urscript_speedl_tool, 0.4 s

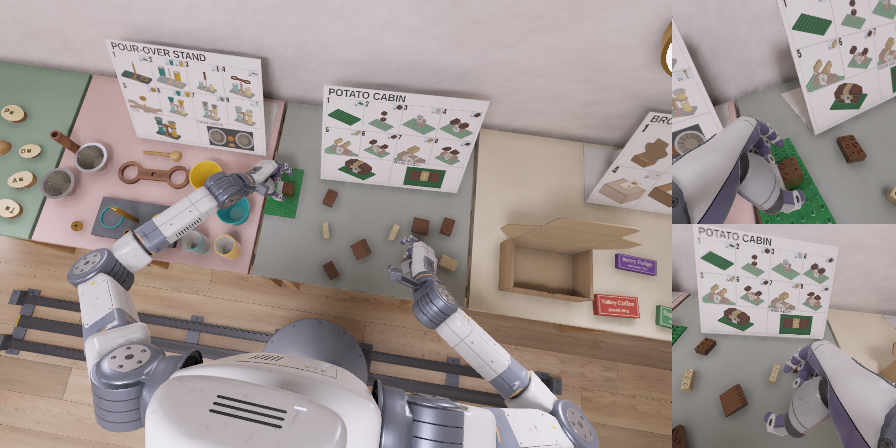R 161 969 184, -41 89 21, 46 0 89, 40, tips 15 9 124, 15 84 125, 6 44 74, -10 40 66, -22 39 59. L -147 1039 403, 47 88 -11, -25 1 -97, 44, tips 15 -7 124, 15 -87 125, 7 -43 74, -10 -41 63, -22 -39 57. Base. Camera 1904, 0 96 27, 100 0 0

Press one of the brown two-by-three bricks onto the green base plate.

speedl(in_tool([0.000, 0.000, 0.000, 0.00, 0.00, 0.00]), a=5) # right
rq_move(149) # right
set_thumb([0.000, 0.000, 0.000]) # right
set_index([0.000, 0.000, 0.000]) # right
set_middle([0.000, 0.000, 0.000]) # right
set_ring([0.000, 0.000, 0.000]) # right
set_little([0.000, 0.000, 0.000]) # right
speedl(in_tool([0.168, -0.008, 0.107, -0.15, 0.08, 0.23]), a=5) # left
rq_move(134) # left
set_thumb([0.000, 0.000, 0.000]) # left
set_index([0.000, 0.000, 0.000]) # left
set_middle([0.000, 0.000, 0.000]) # left
set_ring([0.000, 0.000, 0.005]) # left
set_little([0.002, 0.000, 0.004]) # left
set_base([0.000, 0.000, 0.000])
